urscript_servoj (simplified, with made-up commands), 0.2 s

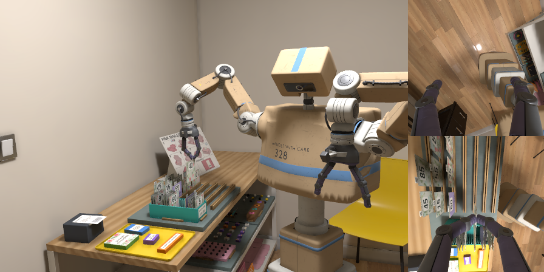R joints 21 137 -33 122 -68 36 -14, 145 -546 253, -12 1 -99, -47 88 7, 0, tips 0 -6 145, 0 5 145. L joints 144 46 -109 129 -84 40 -101, 287 291 295, 0 0 -100, 0 -100 0, 126, tips 0 75 146, 0 -74 147. Torso joints 480. Base. Camera 1202 824 659, -63 -76 -18, -77 64 -5
right: servoj([0.3741, 2.3914, -0.5723, 2.1242, -1.1824, 0.6306, -0.2385])
right: rq_move(255)
right: set_thumb([0.000, -0.006, 0.145])
right: set_index([0.000, 0.005, 0.145])
left: servoj([2.5131, 0.7975, -1.9055, 2.2500, -1.4575, 0.6979, -1.7567])
left: rq_move(0)
left: set_thumb([0.000, 0.075, 0.146])
left: set_index([0.000, -0.074, 0.147])
set_torso([0.480])
set_base([0.000, 0.000, 0.0000])

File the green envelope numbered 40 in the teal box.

right: servoj([0.2805, 2.3523, -0.4013, 2.1384, -1.1680, 0.6585, -0.0898])
right: set_thumb([0.000, 0.016, 0.131])
right: set_index([0.000, -0.029, 0.121])
left: servoj([2.5138, 0.7990, -1.9052, 2.2507, -1.4572, 0.6990, -1.7567])
set_base([0.000, 0.000, -0.0002])
